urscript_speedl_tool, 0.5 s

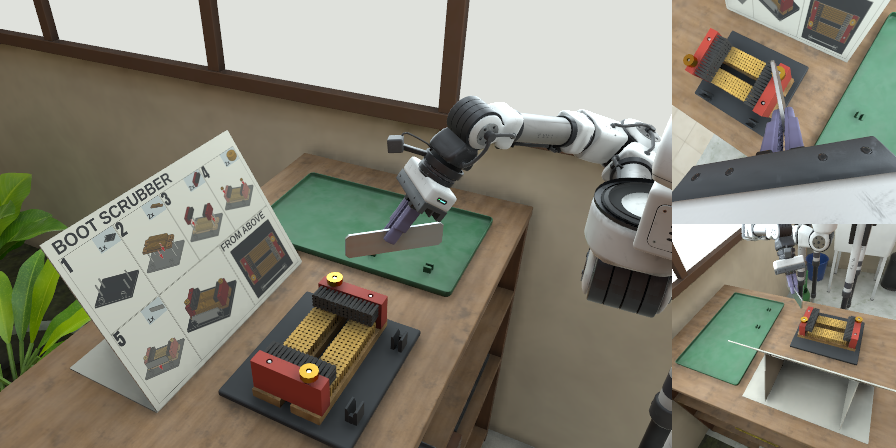R 82 556 805, -55 83 -12, -22 0 98, 5. Base. Camera 729, -1 55 83, 100 2 0

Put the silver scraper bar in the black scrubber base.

speedl(in_tool([0.043, -0.143, 0.052, 0.40, -0.01, -0.58]), a=5)
rq_move(254)
set_base([0.000, 0.000, 0.000])
